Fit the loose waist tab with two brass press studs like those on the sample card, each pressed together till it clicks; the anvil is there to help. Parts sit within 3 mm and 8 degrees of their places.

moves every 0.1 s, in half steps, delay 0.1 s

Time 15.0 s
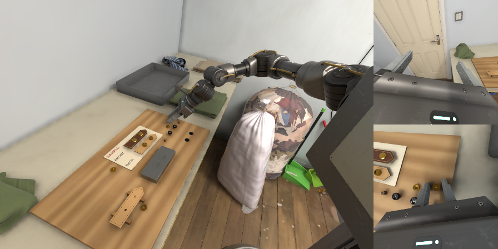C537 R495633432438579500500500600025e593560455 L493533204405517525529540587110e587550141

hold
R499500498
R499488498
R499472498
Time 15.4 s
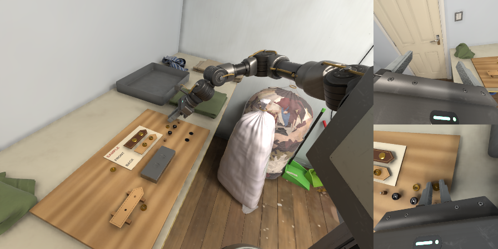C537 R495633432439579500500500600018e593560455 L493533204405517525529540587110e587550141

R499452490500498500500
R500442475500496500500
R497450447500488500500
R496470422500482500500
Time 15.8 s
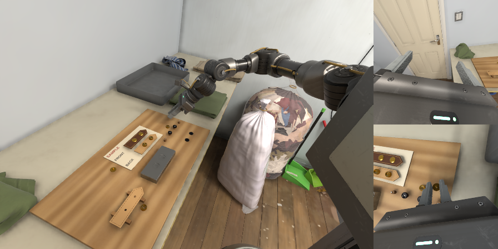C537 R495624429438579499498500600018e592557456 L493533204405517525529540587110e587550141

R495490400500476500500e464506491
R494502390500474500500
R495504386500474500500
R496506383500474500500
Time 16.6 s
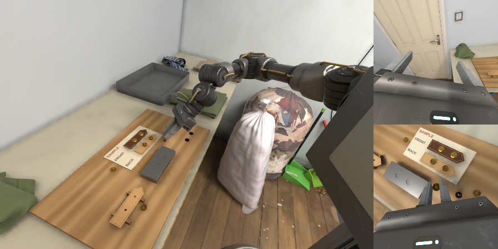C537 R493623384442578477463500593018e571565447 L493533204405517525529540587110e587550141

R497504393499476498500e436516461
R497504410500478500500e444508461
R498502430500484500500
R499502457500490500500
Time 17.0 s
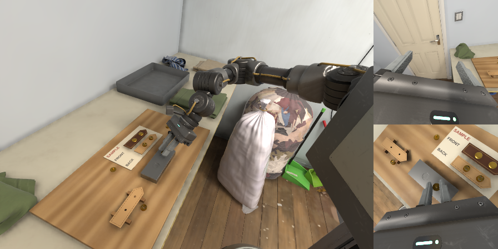C537 R492624364447579468448500585018e560568439 L493533204405517525529540587110e587550141

R501502479
R500500494
hold
hold
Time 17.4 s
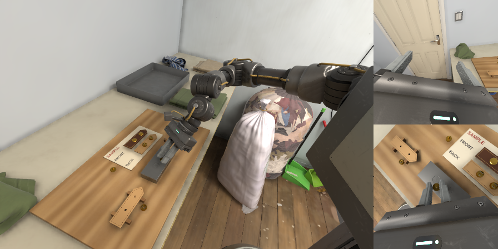C537 R492624360448579466446500584018e558568437 L493533204405517525529540587110e587550141

hold
R486504493
R474508486
R473512484
R480514489
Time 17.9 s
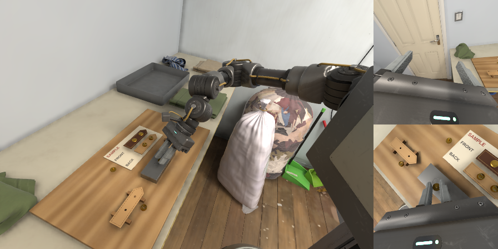C537 R489625358449579466446500584018e555569434 L493533204405517525529540587110e587550141

R492516494
R498512499500500500513
R500506500
R500502500
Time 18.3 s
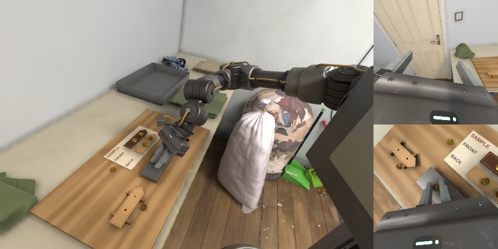C537 R487628357449579467446500584018e555571433 L493533204405517525529540587110e587550141

hold
hold
hold
R500488500
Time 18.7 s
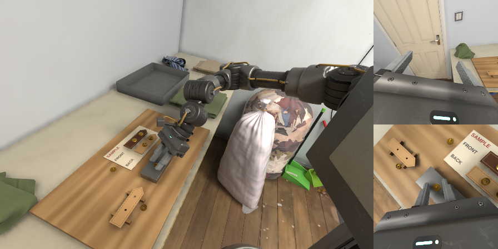C537 R487628357449579467446500584031e555571433 L493533204405517525529540587110e587550141

R496476499
R479468497499496502500
R457470493499494502500
R425480491500492500500
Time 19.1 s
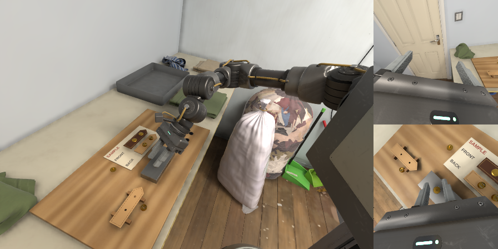C537 R483622356449578465444500583031e552568432 L493533204405517525529540587110e587550141

R402490488500488500500
R391498487500486500500
R393502487499488502500
R408510489499490502500
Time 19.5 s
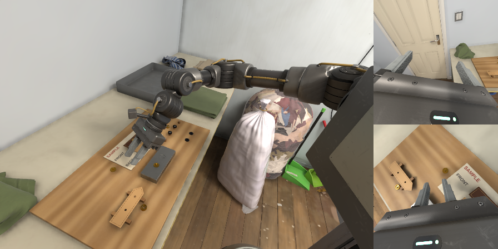C537 R462622353452578460437501577031e541567421 L492533204405517525529540587110e587550141

R426522492501492502500
R453528496501494502500
R479530497
R494520502
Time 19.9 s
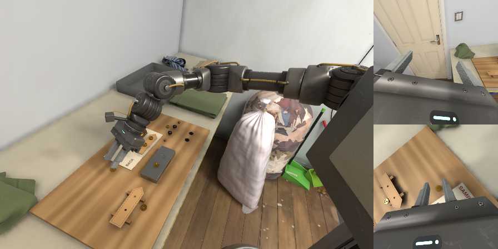C537 R451626352453578458433500574031e536567413 L492533204405517525529540587110e587550141

hold
hold
hold
hold
R502514499
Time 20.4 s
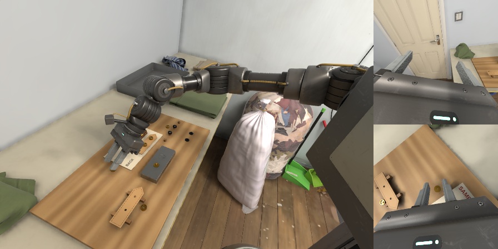C537 R451627352453578458433500575031e536568413 L493533204405517525529540587110e587550141

R502528501
R502532501
R502524499
hold
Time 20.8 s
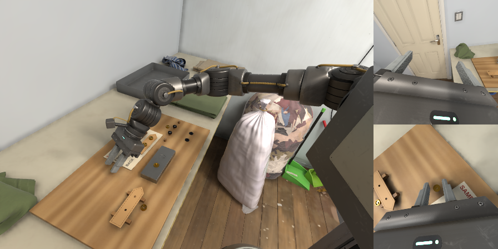C537 R452633352453578458433500575031e537571413 L493533204405517525529540587110e587550141

hold
R500500500
R500500500500500500469
hold
hold
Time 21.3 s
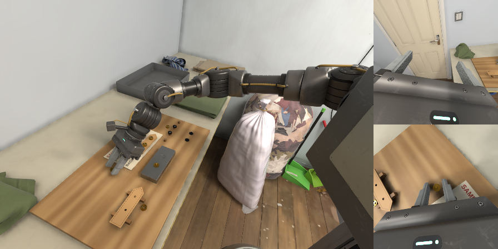C537 R452633352453578458433500575023e537571413 L493533204405517525529540587110e587550141

hold
hold
hold
R501492502
R501480502
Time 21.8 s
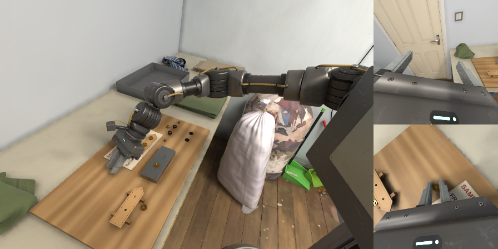C537 R452633352453578458433500575018e537571413 L493533204405517525529540587110e587550141

R507462502
R518446506500502500500
R539448515500506500500
R563464527500510500500
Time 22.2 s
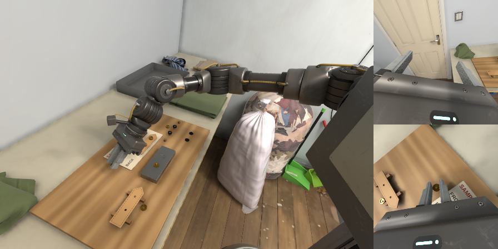C537 R455624353452578459435500576018e539567418 L492533204405517525530540587110e587550141

R586486536499512498500
R599498540499514498500
R606504541500516500500
R606508541500516500500
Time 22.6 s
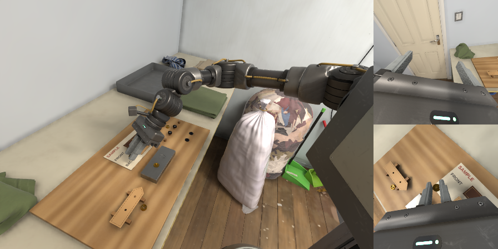C537 R472622360449578463442500581018e551568432 L493533204405517525530540587110e587550141

R601508540499514498500
R592508536499512498500
R576506530500510500500
R553506519500508500500
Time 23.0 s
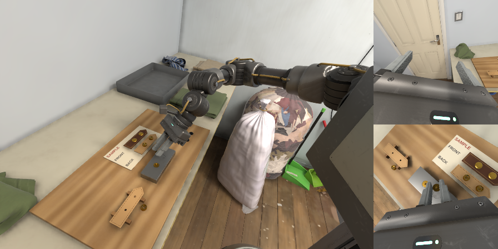C537 R493623369445578469451500587018e565568442 L493533204405517525530540587110e587550141

R530504511
R511502503499502498500
hold
hold
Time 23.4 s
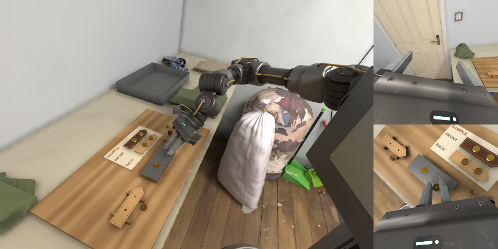C537 R497624370445578470453500588018e568568444 L493533204405517525529540587110e587550141

hold
R486502493e486498493
R472508487e475502484
R469514485
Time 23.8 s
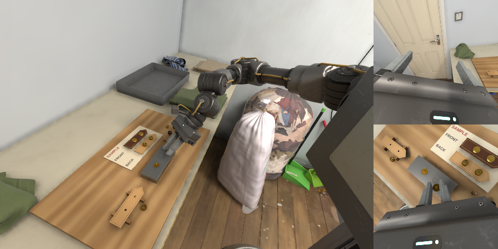C537 R493625368445578470453500588018e565568442 L493533204405517525529540587110e587550141

R478516487
R490516494
R498512499501500502513
hold
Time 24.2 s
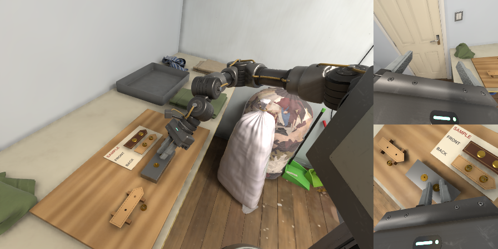C537 R491627367445578470453500588018e563570440 L493533204405517525530540587110e587550141

hold
hold
hold
hold
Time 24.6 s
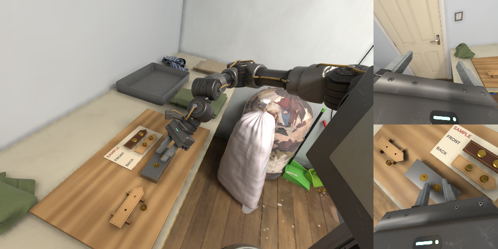C537 R491628367444578470453500588031e564570440 L493533204405517525529540587110e587550141

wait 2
R500488500
R499476498
R494468485500494500500
R488470468499486498505
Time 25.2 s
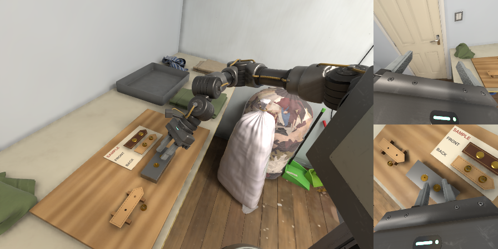C537 R491625367444578470453500588031e562568440 L493533204405517525529540587110e587550141

R478478446500476500500
R473490427500470500509
R468498415500466500500
R467500413500462500504
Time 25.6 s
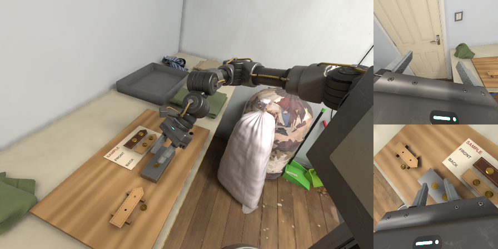C537 R486621355451578461438500578040e552568432 L493533204405517525529540587110e587550141

R470500415500462500500
R470498415500464500504
R470498415500464500500
R468500417500464500503
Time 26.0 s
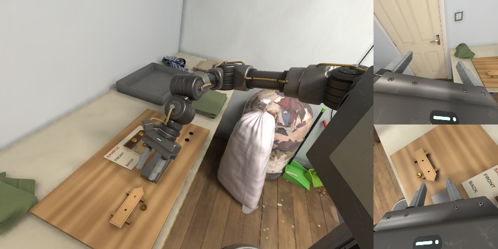C537 R479621335465578448417500556048e541568419 L493533204405517525529540587110e587550141

R472504425500468500500
R478510438500474500500
R486516460500482500500
R493520479500490500500
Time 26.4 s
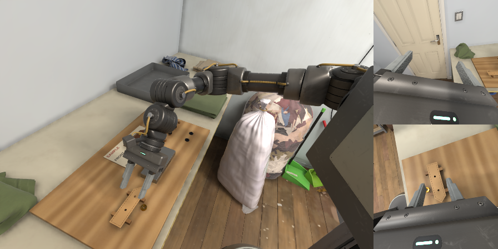C537 R474623322476578442408500539051e532568407 L493533204405517525529540587110e587550141

R496514493
hold
hold
hold
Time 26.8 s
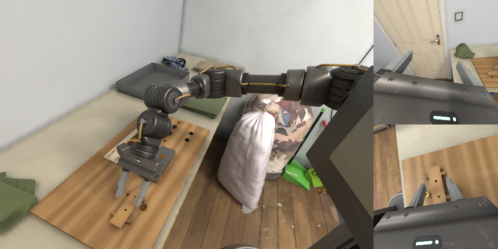C537 R474625321476578442408500538051e532568406 L493533204405517525529540587110e587550141

R502514501
R502528501
R501532502
R498520501
R500510500
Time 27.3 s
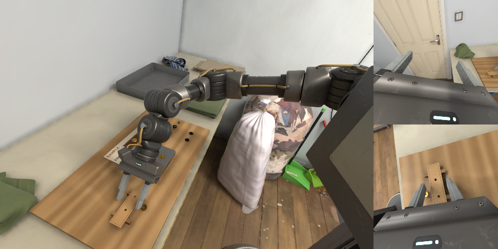C537 R474630321476578442408500538051e533571405 L493533204405517525529540587110e587550141

R502504499
hold
R501500502500500500460
R501500502500500500460
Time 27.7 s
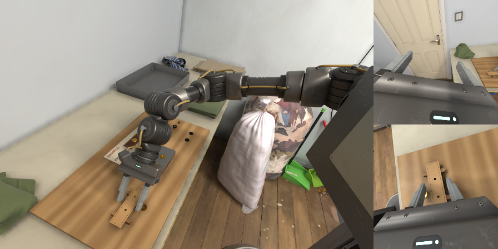C537 R474630321476578442408500538051e533572405 L493533204405517525529540587110e587550141

R500500500500500500460
R500500500500500500460
R500498500500500500490
R500498500500500500490
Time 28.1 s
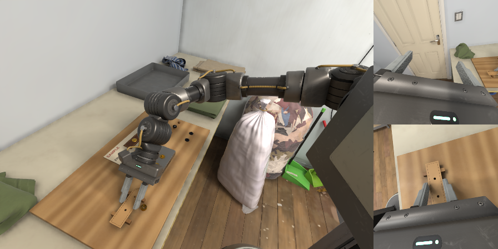C537 R474631321477578442408500538035e533572405 L493533204405517525529540587110e587550141

R500500500500500500490
R500500500
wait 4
R501484502
R503470505
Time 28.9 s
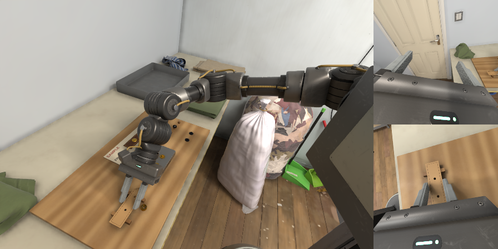C537 R474629321477578442408500538035e533571405 L493533204405517525529540587110e587550141

R509458520
R517458541
R527472573
R540492597
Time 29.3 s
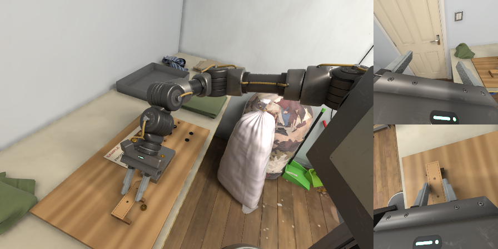C537 R476622327476578442408500538035e536567413 L493533204405517525530540587110e587550141

R545504610
R545506608
R541506603
R536506590
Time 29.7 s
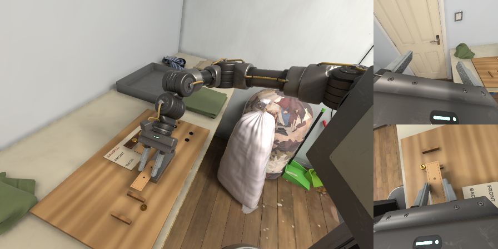C537 R486623351476578442408500538035e549566430 L493533205405517525530540587110e587550141

R527504565
R517502543
R507502521
hold
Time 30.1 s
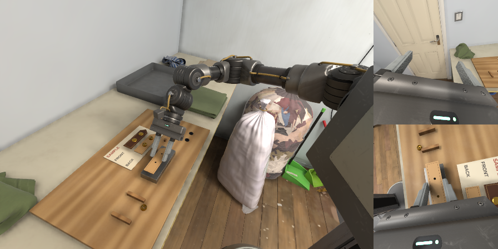C537 R490623361476578442407500538035e556565437 L493533205405517525529540587110e587550141

hold
hold
hold
R502504499
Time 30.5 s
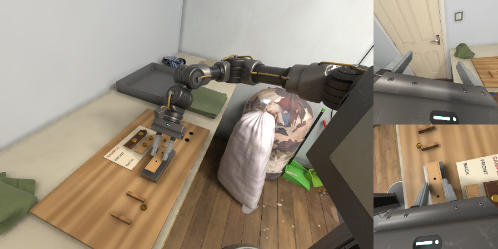C537 R490624361477578442407500538035e556565437 L493533204405517525529540587110e587550141

R500510500
R500514500
R500512500
R500512500
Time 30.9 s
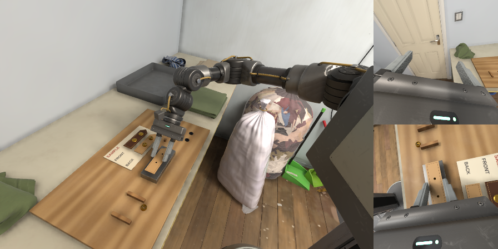C537 R490626361477578442408500538035e556566436 L493533204405517525529540587110e587550141

R500512500
hold
hold
hold
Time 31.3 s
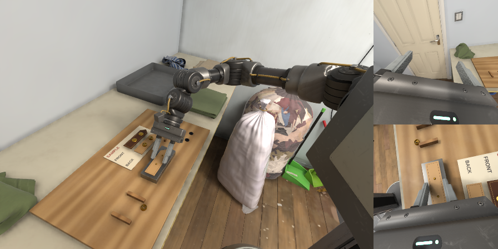C537 R490627361477578442408500538035e556567436 L493533204405517525529540587110e587550141

R500500500501500502517
hold
R501500502500500500500
hold
R500492500
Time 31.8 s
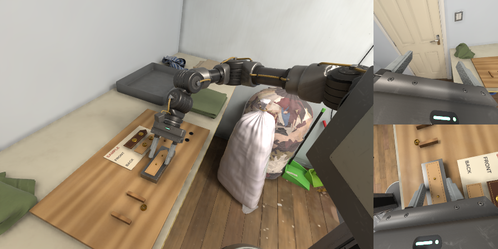C537 R490627361476578442407500538052e557567436 L493533204405517525529540587110e587550141

R502482499
R502472506500504500500
R501470518500510500500
R501474535500520500497
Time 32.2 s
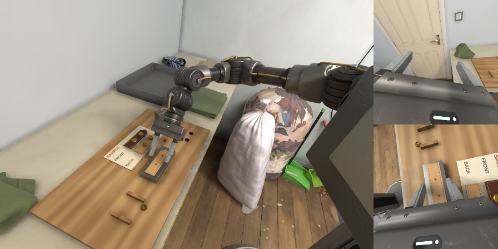C537 R490623363474578443409500541052e558565438 L493533204405517525529540587110e587550141

R501486551500528500500e537486530
R502496564500534500500e546488533
R501498568500538500497
R502500570500538500494
